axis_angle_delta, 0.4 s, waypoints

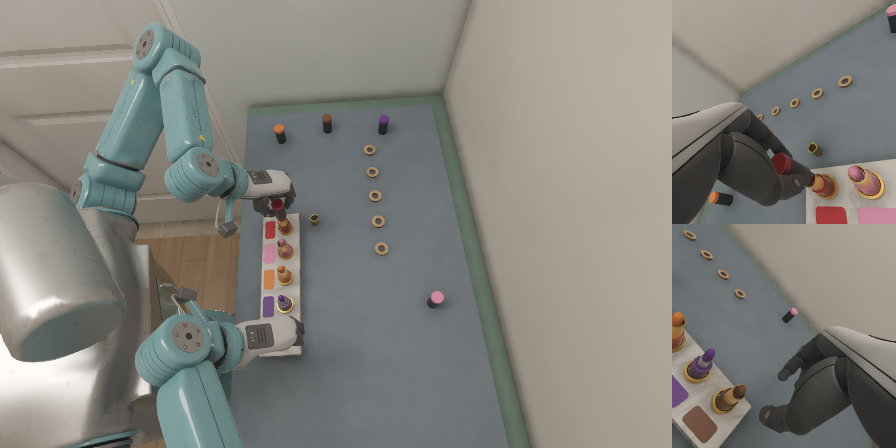R 412 -96 137, 0 0 -100, 100 0 0, 22, tips 15 21 124, 16 73 126, 7 44 74. L 452 166 132, 0 0 -100, -94 -34 0, 10, tips 15 -29 124, 15 -63 125, 7 -45 63. Base. Camera 501 -217 799, 8 43 -90, 97 -24 -3

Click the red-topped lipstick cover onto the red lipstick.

right gripper: 2.2; thumb: 0.0 0.0 0.0; middle: 0.0 0.0 0.0
left position: 0.0 0.0 -1.3; gripper: 0.0; thumb: 0.1 -1.5 -0.4; index: 0.2 1.4 -0.5; middle: 0.0 0.0 0.0
base: 0.0 0.0 0.0
